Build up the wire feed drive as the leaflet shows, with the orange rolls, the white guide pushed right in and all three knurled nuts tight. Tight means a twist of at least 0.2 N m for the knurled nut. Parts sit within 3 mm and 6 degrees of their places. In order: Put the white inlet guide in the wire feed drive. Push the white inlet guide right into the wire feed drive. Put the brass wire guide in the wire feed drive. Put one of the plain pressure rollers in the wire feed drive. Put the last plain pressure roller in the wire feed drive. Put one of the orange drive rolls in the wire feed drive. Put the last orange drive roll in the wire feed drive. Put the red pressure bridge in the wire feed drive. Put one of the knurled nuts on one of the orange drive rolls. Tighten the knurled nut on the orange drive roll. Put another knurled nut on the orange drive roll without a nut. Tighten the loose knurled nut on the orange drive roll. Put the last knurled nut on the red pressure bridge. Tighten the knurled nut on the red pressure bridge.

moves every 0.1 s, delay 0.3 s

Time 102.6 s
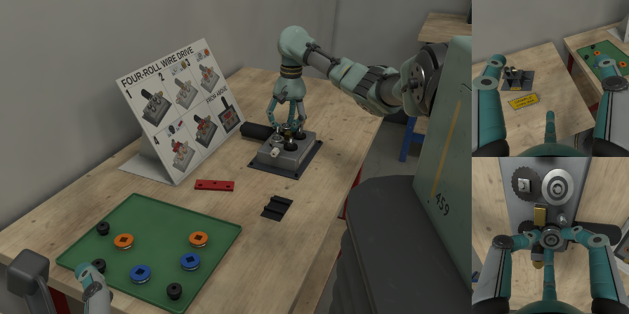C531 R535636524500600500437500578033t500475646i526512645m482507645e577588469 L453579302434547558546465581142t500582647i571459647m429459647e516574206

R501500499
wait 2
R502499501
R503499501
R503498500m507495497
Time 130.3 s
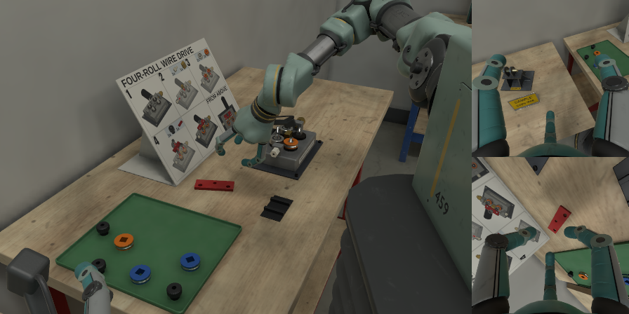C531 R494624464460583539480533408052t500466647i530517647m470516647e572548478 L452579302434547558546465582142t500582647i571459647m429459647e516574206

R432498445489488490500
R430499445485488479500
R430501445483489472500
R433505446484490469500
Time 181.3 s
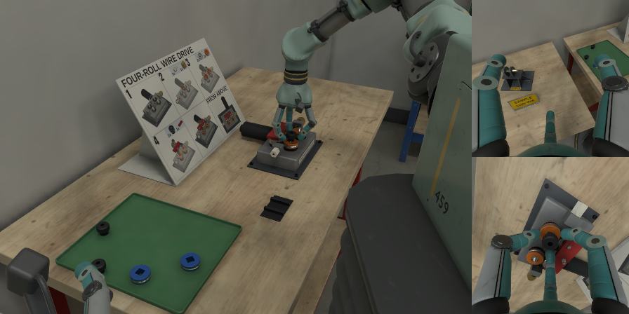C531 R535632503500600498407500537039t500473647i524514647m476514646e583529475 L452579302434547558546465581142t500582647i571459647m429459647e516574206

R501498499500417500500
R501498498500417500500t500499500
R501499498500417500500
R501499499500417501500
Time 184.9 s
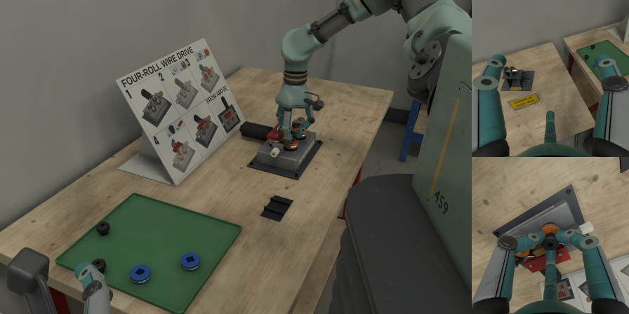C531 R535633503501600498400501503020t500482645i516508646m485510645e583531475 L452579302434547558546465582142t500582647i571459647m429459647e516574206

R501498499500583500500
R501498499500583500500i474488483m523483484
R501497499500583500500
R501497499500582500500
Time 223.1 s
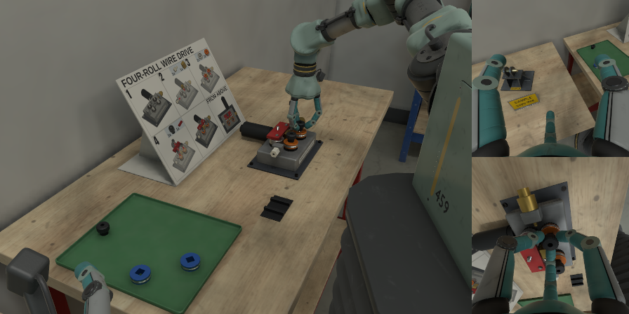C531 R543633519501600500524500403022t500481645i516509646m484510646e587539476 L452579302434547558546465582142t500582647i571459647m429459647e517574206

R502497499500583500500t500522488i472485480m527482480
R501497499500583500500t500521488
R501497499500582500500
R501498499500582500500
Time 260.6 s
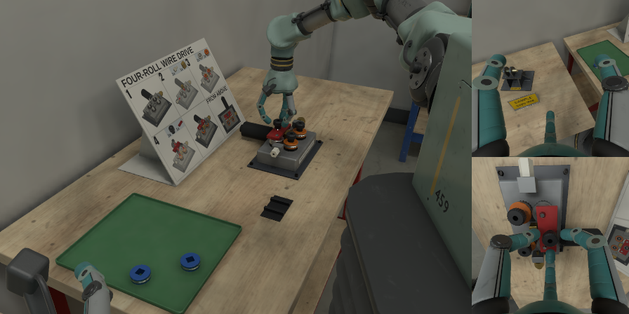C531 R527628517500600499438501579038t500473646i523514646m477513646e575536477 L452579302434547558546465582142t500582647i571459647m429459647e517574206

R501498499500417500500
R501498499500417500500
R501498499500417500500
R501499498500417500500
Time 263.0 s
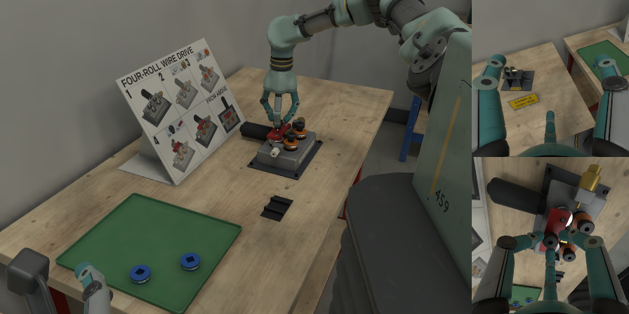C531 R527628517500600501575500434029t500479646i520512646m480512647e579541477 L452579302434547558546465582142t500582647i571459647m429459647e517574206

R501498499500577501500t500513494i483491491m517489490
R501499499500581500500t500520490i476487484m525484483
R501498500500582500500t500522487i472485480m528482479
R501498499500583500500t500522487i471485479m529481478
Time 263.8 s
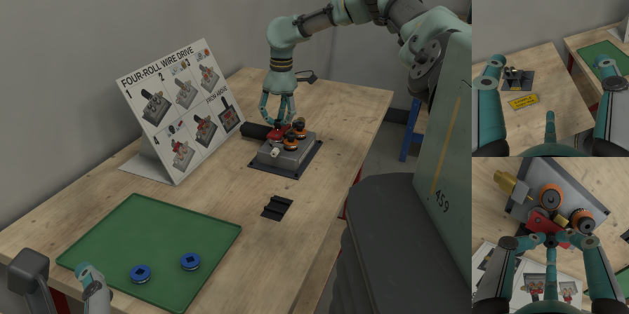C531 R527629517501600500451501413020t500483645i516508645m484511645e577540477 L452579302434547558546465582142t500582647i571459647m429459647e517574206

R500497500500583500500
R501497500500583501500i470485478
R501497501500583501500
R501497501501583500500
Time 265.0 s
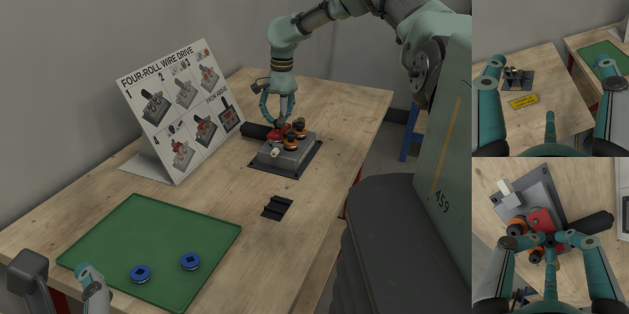C531 R527629517500600499496501600020t500482645i516508645m484510645e573534477 L452579302434547558546465582142t500582647i571459647m429459647e517574206

R502497500500583500500
R502497500501583500500
R502497500501579500500t500518491i477490486m522486486
R502497500501559500500t500506497i492496496m508495496
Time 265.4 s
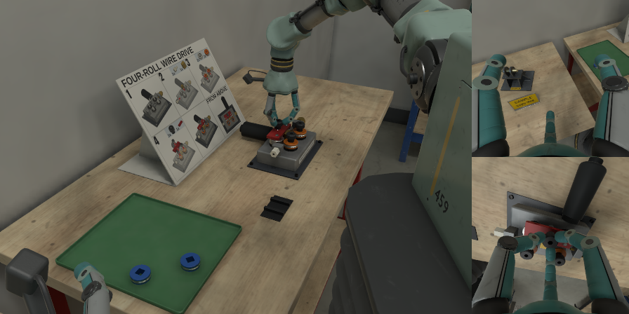C531 R527629517499600499573501568020t500482645i516508645m484510645e570531476 L452579302434547558546465582142t500582647i571459647m429459647e517574206

R502497500500536500500t500499500i501500500m499500500
Rt500498500i502501500m499501500e490497498
R502498499500502500500t500497500i503502500m498501500
R502498499500478500500t500496500i503502500m498501500
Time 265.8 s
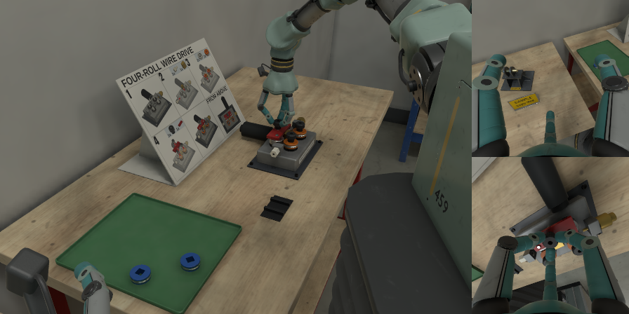C531 R527629517499600501600501499022t500481645i516508645m483510646e565526475 L452579302434547558546465582142t500582647i571459647m429459647e517574206

R501498499500453500500m498501499
R501498499500432500500
R501499499500422500500t500498500i503502500m498501500
R501498499501418500500t500498501i503502501m497501501
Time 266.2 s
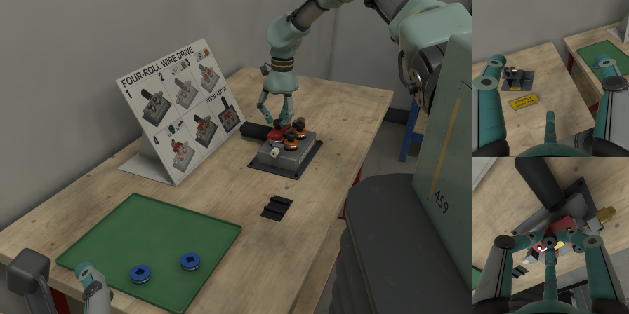C531 R527629517499600500600501500029t500477645i519510645m480512646e563525474 L452579302434547558546465582142t500582647i571459647m429459647e516574206

R501499498500417500500t500497501i503503501
R501498498500417500500m498501501
R501498498500417500500
R501499499500417500500
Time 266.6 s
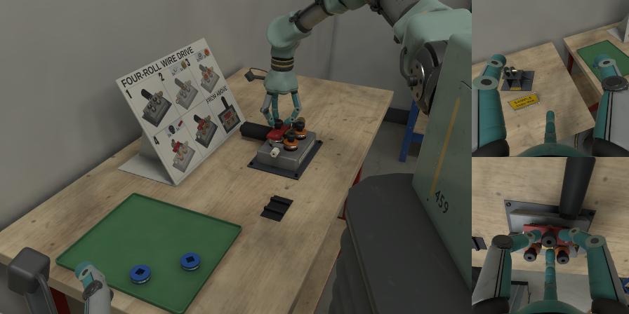C531 R527629517499600500570501571035t500475646i522512645m478513646e569530476 L453579302434547558546465581142t500582647i571459647m429459647e516574206

R501498499500417501500
R501499499500416500500
R501498499500416500500
R501498499500416500500
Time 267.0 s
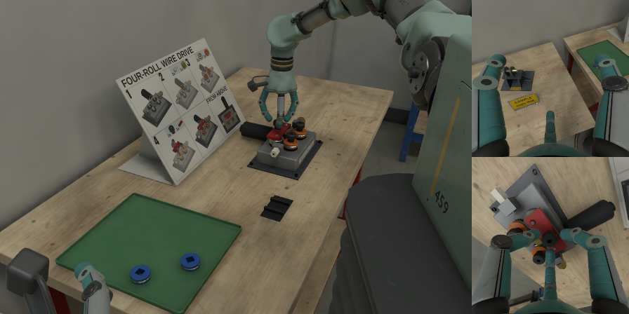C531 R527629517500600499491501600038t500473646i523513646m477513647e573534477 L452579302434547558546465582142t500582647i571459647m429459647e517574206

R501498499500417500500
R501498499500417500500
R501498499500417500500
R501498499500416500500
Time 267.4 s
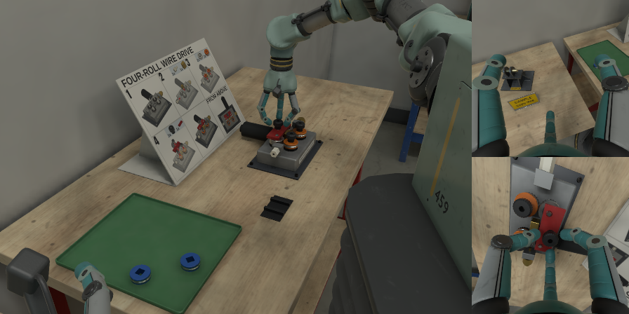C531 R527629517500600499418501557038t500473646i523513646m477513647e575537477 L452579302434547558546465582142t500582647i571459647m429459647e517574206

R502499499500416500500
R501499498500416500500
R501499498500416500500
R501498498500416500500
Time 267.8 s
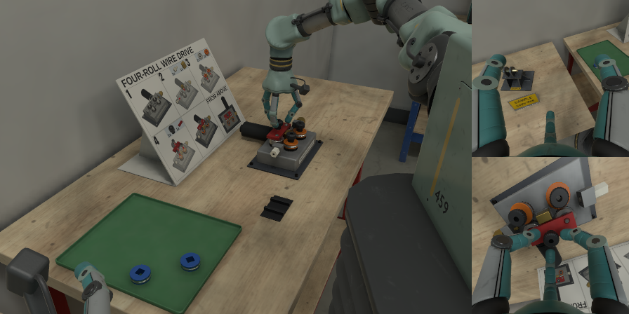C531 R527628517501600500403501474038t500473646i523514646m477513647e576539477 L452579302434547558546465582142t500582647i571459647m429459647e516574206

R502498499500416500500
R501498499500417500500
R501498499500417500500
R501498499500417500500
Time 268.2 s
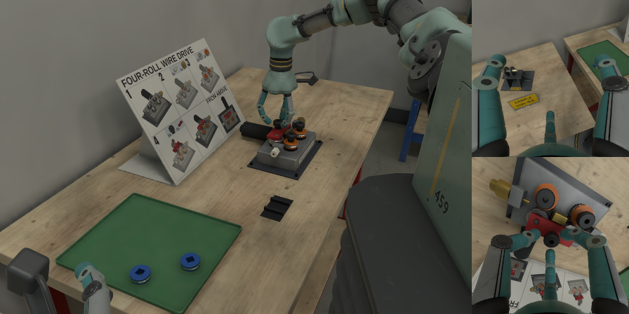C531 R527629517501600500458501409038t500473646i523514646m477513647e577540477 L452579302434547558546465582142t500582647i571459647m429459647e516574206

R501499499500420500500
R501498499500440501500
hold
hold
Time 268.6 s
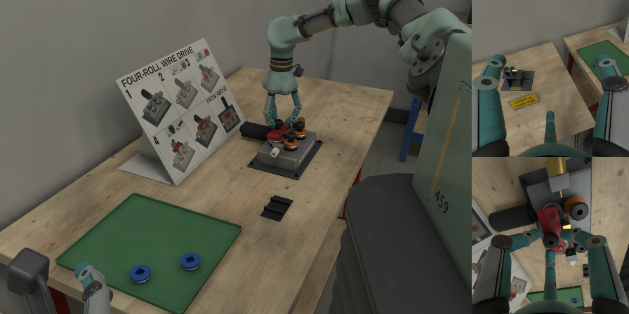C531 R527629517501600501542501409038t500473646i523514646m477513647e578541477 L452579302434547558546465582142t500582647i571459647m429459647e516574206

R502498498500495500500
hold
hold
R501499499
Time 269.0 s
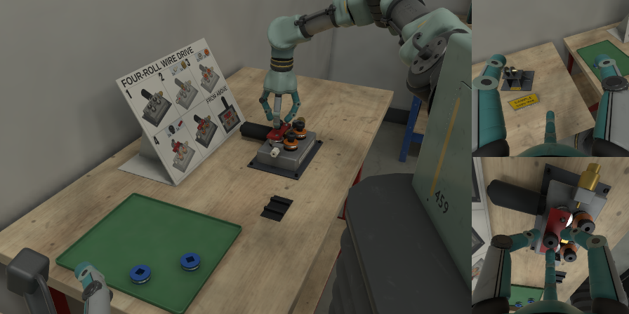C531 R527629517500600501575501434038t500473646i523514646m477513647e579541477 L452579302434547558546465582142t500582647i571459647m429459647e516574206

hold
R501499499500502500500t500504500i497498500m504498500
R501498499500505500500
R501498499500508500500t500505500m504498500
R501498499500510500500t500505500i497498500m504497500
R501498499500522500500t500504500i497498500m504497500
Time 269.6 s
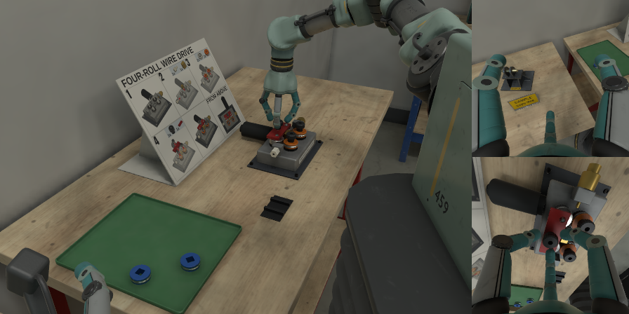C531 R527629517500600501575501434035t500475646i522513646m478513647e579541477 L452579302434547558546465582142t500582647i571459647m429459647e516574206

R501498499500542500500t500503500i497498501m501500500
R501499499500561500500i497498500
R501499500501574500500t500507497i492495496m510493495
R501499499500579500500t500514493i483491490m519488489
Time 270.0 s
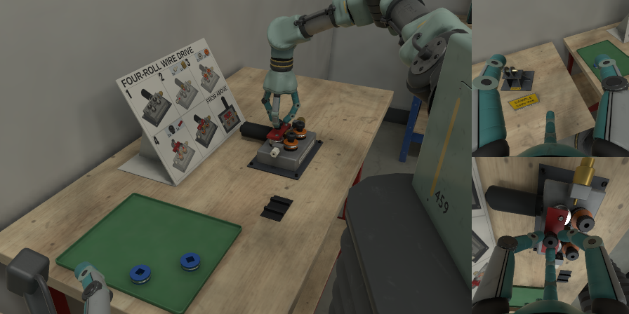C531 R527629517500600501565500424026t500480647i519511646m481511647e579541477 L452579302434547558546465582142t500582647i571459647m429459647e516574206

R501498499500582500500t500518490i478489486m525484484
R501498499500583500500t500518491i477489486m525484484
R501497499500583500500m524484484
R501497499500583500500t500517491i477489486
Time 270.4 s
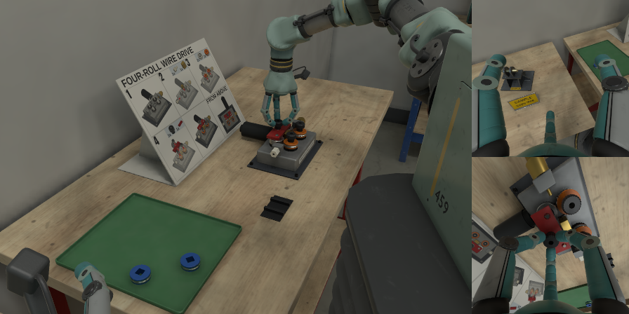C531 R527629517501600500496501400022t500482646i517509646m483511646e578540477 L452579302434547558546465582142t500582647i571459647m429459647e516574206

R501497499500583500500
R501497500500583500500i477490486m523484485
R501497500500583500500
R501497500500582500500
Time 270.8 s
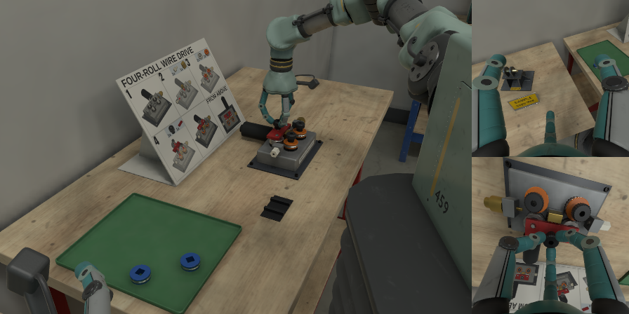C531 R527629517501600500422501438021t500483645i517508645m484511646e577539477 L452579302434547558546465582142t500582647i571459647m429459647e516574206

R501497500501582500500i477491487m522485486
R500497500501583500500
R501497501500583500500
R501497501500583500500
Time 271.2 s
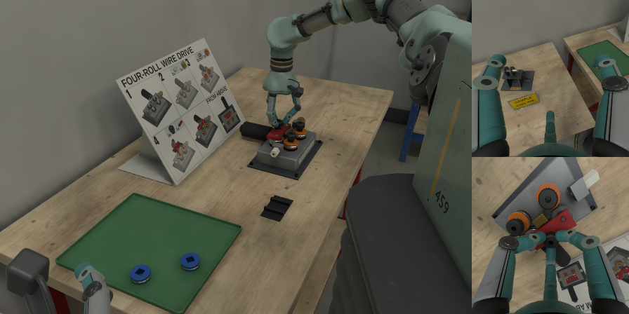C531 R527629517501600499402501519021t500483645i517508645m484510646e576538477 L452579302434547558546465582142t500582647i571459647m429459647e516574206

R501497501500583500500
R501497501500583500500
R501497501501583500500
R501497501501583500500
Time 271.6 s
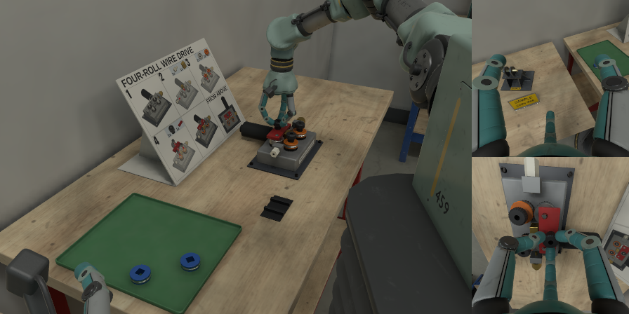C531 R527629517500600498450501587021t500482646i517508645m484510646e574536477 L452579302434547558546465582142t500582647i571459647m429459647e516574206

R502497501501583500500
R502497501501583500500
R502497500500583500500
R502497500500582500500i479492488
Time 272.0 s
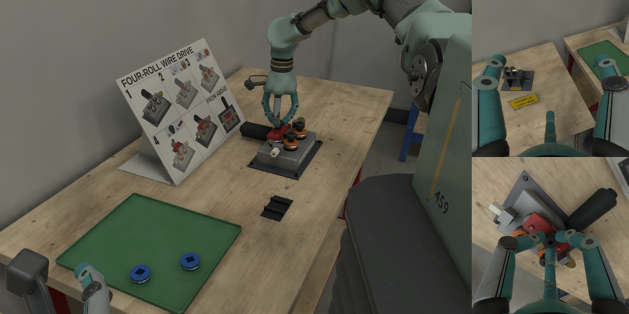C531 R527629517499600499534501594021t500482646i516508645m483509646e572533476 L452579302434547558546465582142t500582647i571459647m429459647e516574206

R502497500500582500500
R502497500501570500500t500509496i489495495m512493494
R502497500501547500500t500499500i500499500m501500500
R502497499501525500500t500498500i502500500m499501500
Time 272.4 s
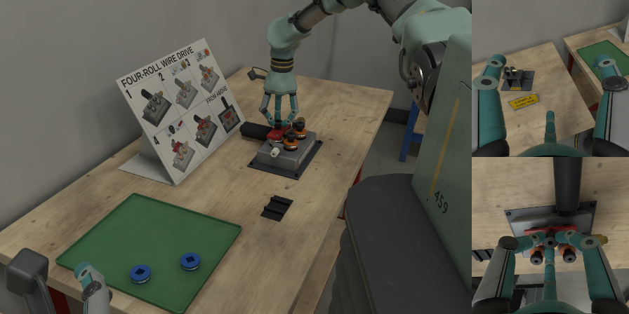C531 R527629517499600500593501536021t500482646i515509645m483509646e568529476 L452579302434547558546465582142t500582647i571459647m429459647e516574206

R502498499t500497500i503501500m498501500
R502498499500491500500t500497500i503502500m498501500
R502498499500465500500t500495500i505503500m496503499
R501498499500441500500t500495500i505503500
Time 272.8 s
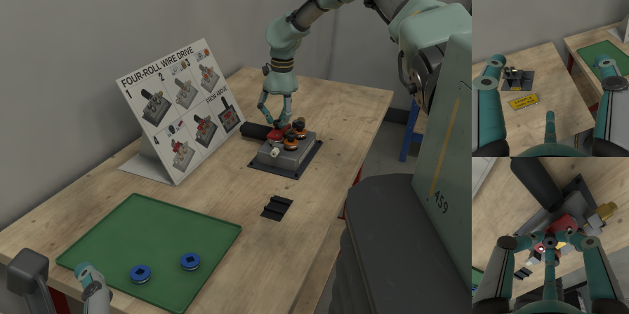C531 R527629517499600501599501486025t500480646i517509646m481510647e563526474 L452579302434547558546465582142t500582647i571459647m429459647e516574206

R501499499500426500500i504503501m497503500
R501498499500420500500
R501499499500418500500t500499501
R501498499500416500500
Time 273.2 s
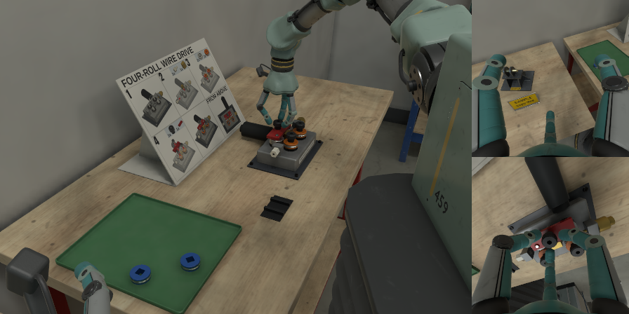C531 R527629517499600500598501520035t500474646i522512646m477513646e566527475 L452579302434547558546465582142t500582647i571459647m429459647e516574206

R501498499500416500500
R501499499500416500500
R501498499500416500500
R501499498500416500500
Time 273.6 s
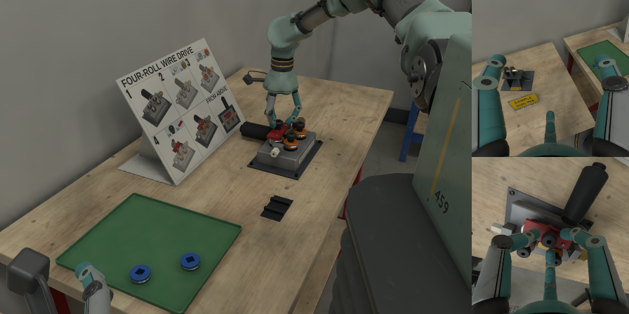C531 R527629517499600499549501587038t500473647i523513647m476514647e571532476 L453579302434547558546465581142t500582647i571459647m429459647e517574206

R502498499500416500500
R501498499500416500500
R501498499500416500500
R501499498500416500500
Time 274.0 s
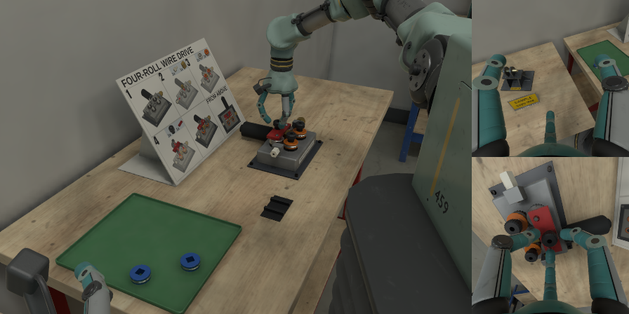C531 R527629517500600499464501593038t500473647i523513647m476514647e574536477 L452579302434547558546465582142t500582647i571459647m429459647e517574206

R501499499500416500500
R501498498500416500500
R501498499500416500500
R501498498500416501500
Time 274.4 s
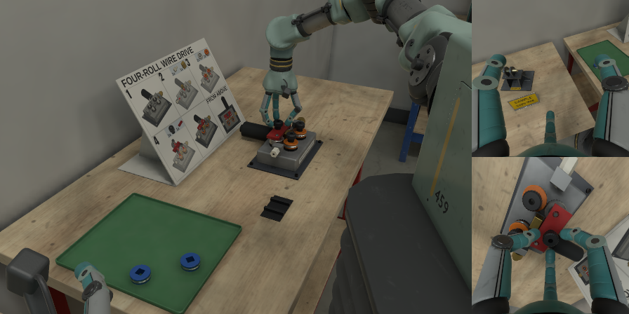C531 R527629517501600499405501532038t500473647i523513647m476514647e576538477 L452579302434547558546465582142t500582647i571459647m429459647e517574206

R501499498500416500500
R501498499500416500500
R502498499500416500500
R501498499500416500500
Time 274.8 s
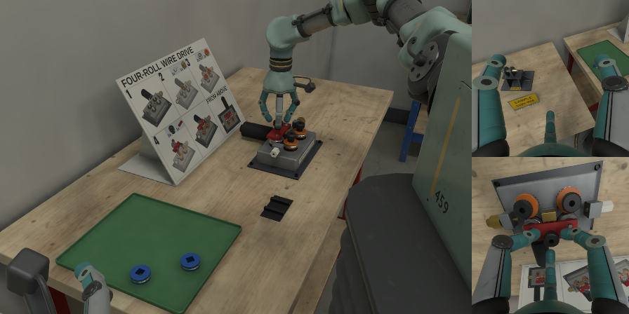C531 R527629517501600500415501448038t500473647i523513647m476514647e577540477 L452579302434547558546465582142t500582647i571459647m429459647e516574206

R502499498500416500500
R501498499500416500500
R501498499500416500500
R501498499500429500500
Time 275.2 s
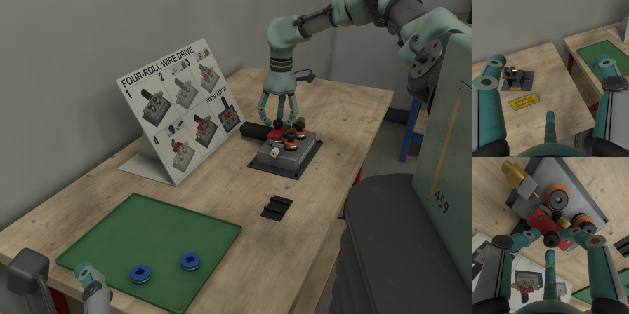C531 R527629517501600501486501401038t500473647i523513647m476514647e578540477 L452579302434547558546465582142t500582647i571459647m429459647e516574206

R501499499500452500500
hold
hold
hold
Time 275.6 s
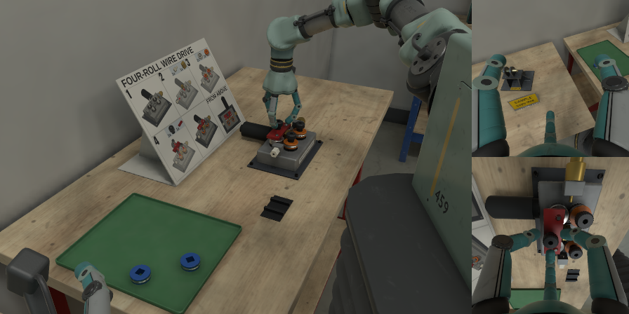C531 R527629517501600501563500422038t500473647i523513647m476514647e578541477 L452579302434547558546465582142t500582647i571459647m429459647e516574206

hold
hold
R502498499500503500500t500506500i496498500m504497500
R502498499500506500500
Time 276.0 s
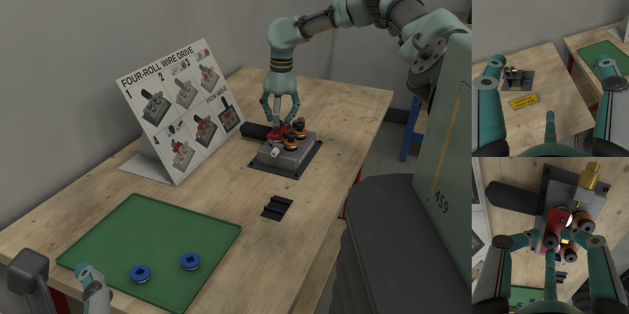C531 R527629517500600501573500432038t500473647i523513647m476514647e578541477 L452579302434547558546465582142t500582647i571459647m429459647e516574206

R502498499500509500500t500506500i496497500m505497500
R501498499500514500500t500505500i495497500m505498500
R501498499500532500500t500502499i499499499m502499499
R501498499501552500500t500507497i491495496m509495496
R501498499501569500500t500511494i486492492m515491491
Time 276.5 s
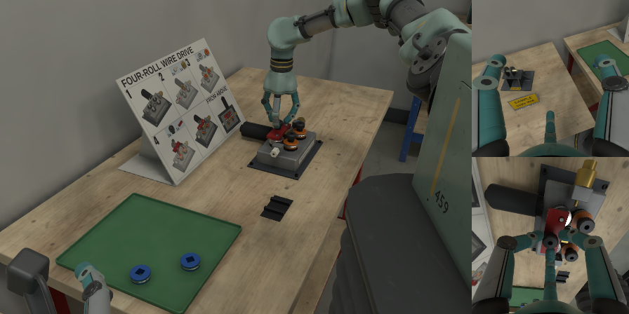C531 R527629517500600501569500428028t500479647i520511647m480511647e578541477 L452579302434547558546465582142t500582647i571459647m429459647e516574206

R501498499501577500500t500509495i489494494m512492493
R501498499500581500500t500513494i484492491m516488491
R501497499500582501500t500516492i479489488m520486488
R501497499500582501500t500520489i474487483m525482483
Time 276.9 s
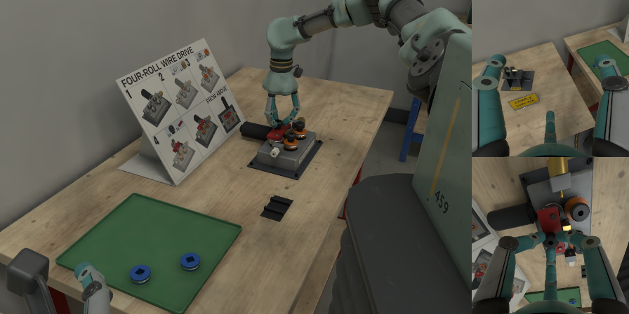C531 R527629517501600501525501403022t500482646i517509645m483512646e578541477 L452579302434547558546465582142t500582647i571459647m429459647e516574206

R501497499500582500500t500522487i471485479m527481479
R501497500500582500500i471486480m526481481
R500497500500583500500t500521488i472486481
R500497500501583500500m525482482
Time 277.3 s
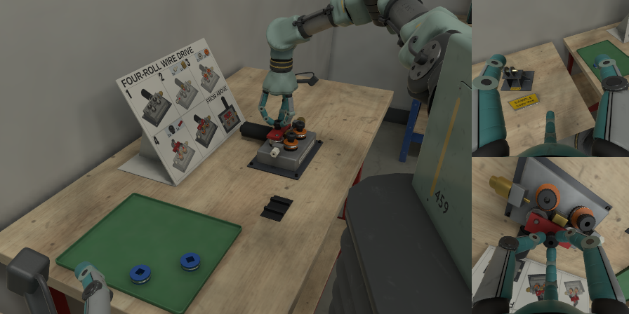C531 R527629517501600500444500417020t500483645i517508645m484511645e577540477 L452579302434547558546465582142t500582647i571459647m429459647e516574206

R500497500501583500500
R501497500500582500500
R501497501500578500500i471488481m523482482
R501497501500559500500
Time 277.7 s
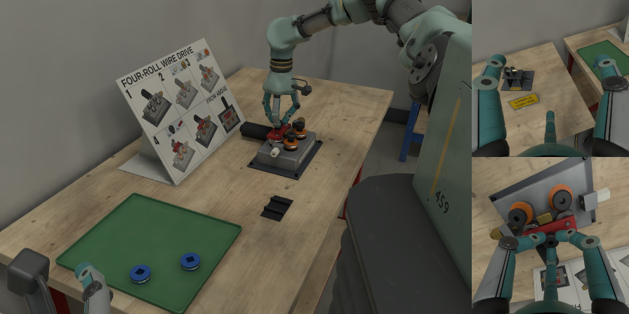C531 R527629517501600499401501489020t500483645i517508645m485511645e576539477 L453579302434547558546465582142t500582647i571459647m429459647e516574206

hold
R501497501
hold
hold
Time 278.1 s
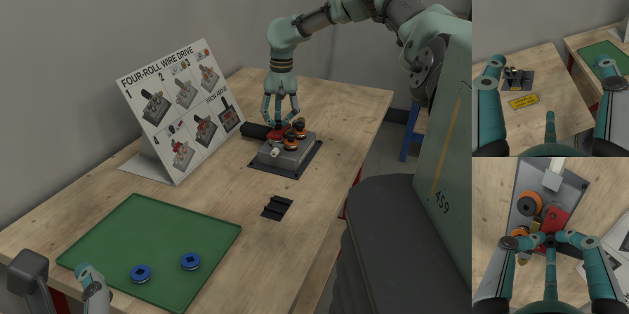C531 R527629517501600498420501560020t500483645i517508645m485510645e575538477 L452579302434547558546465582142t500582647i571459647m429459647e516574206

hold
R501497501501510500500
R501497501501519500500
R501497501501527500500i471488480m524482482
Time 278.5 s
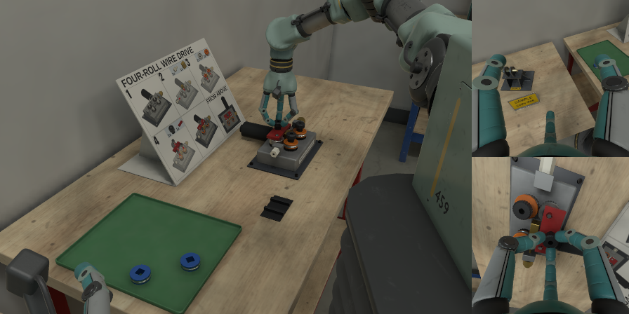C531 R527629517501600498425502566020t500482645i516508645m484510645e575538477 L452579302434547558546465582142t500582647i571459647m429459647e516574206

R501497501501530501500
R502497501501532501500
R502497501500532500500
R502497501500532500500t501523487i471487480m525482481
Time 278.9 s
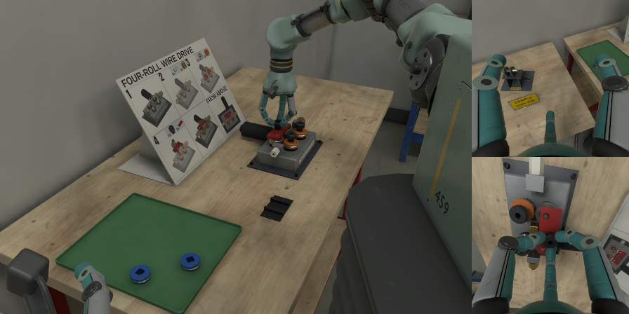C531 R527629517500600499438501579020t500482645i516508645m484510645e575537477 L452579302434547558546465582142t500582647i571459647m429459647e516574206

R502497501500532500500
R502497501501532500500
R502497501501532500500
R502497501501532500500
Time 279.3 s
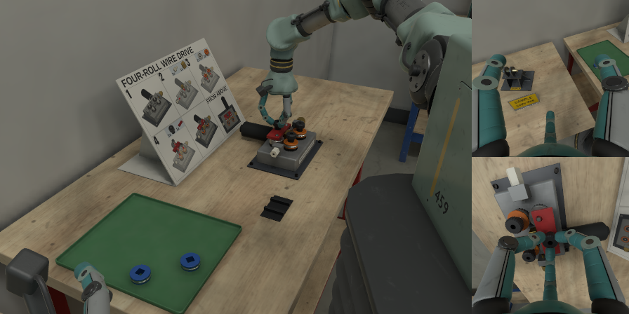C531 R527629517500600498468501595020t500482645i516508645m484509645e574536477 L452579302434547558546465582142t500582647i571459647m429459647e516574206

R502497501501532500500
R502497501500532500500
R502497500500532500500
R502497500500533500500
